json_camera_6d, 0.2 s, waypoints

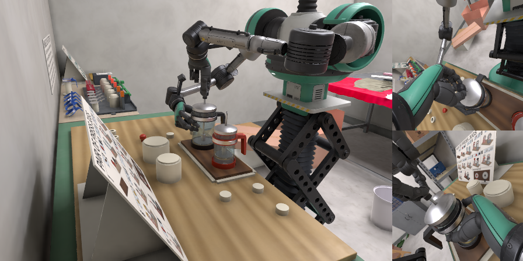R 19 -28 1033, 83 48 -28, -46 32 -83, 78, tips 14 0 125, 23 96 127, 6 91 126, -10 43 56, -22 41 51. L 27 -136 990, -2 93 36, -16 35 -92, 17, tips 21 -30 124, 23 -64 125, 6 -59 124, -10 -40 61, -21 -40 55. Base. Camera 466, 1 -93 -36
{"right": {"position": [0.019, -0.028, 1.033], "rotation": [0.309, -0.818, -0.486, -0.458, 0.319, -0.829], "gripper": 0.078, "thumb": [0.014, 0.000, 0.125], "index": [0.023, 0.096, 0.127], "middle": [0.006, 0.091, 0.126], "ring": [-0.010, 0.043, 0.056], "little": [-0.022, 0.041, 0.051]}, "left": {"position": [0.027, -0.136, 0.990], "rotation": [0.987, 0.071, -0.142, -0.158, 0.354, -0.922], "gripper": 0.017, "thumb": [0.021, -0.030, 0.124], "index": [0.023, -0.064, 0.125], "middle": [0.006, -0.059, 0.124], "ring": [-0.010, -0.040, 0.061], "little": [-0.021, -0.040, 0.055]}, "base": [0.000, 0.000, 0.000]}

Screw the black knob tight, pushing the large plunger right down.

{"right": {"position": [0.019, -0.028, 1.033], "rotation": [0.315, -0.818, -0.481, -0.455, 0.315, -0.833], "gripper": 0.063, "thumb": [0.015, 0.050, 0.117], "index": [0.024, 0.084, 0.129], "middle": [0.005, 0.072, 0.124], "ring": [-0.011, 0.042, 0.056], "little": [-0.021, 0.041, 0.052]}, "left": {"position": [0.027, -0.135, 0.990], "rotation": [0.837, 0.209, -0.505, -0.546, 0.296, -0.783], "gripper": 0.002, "thumb": [0.011, -0.041, 0.121], "index": [0.023, -0.057, 0.123], "middle": [0.006, -0.058, 0.124], "ring": [-0.010, -0.040, 0.059], "little": [-0.021, -0.040, 0.053]}, "base": [0.000, 0.000, 0.000]}
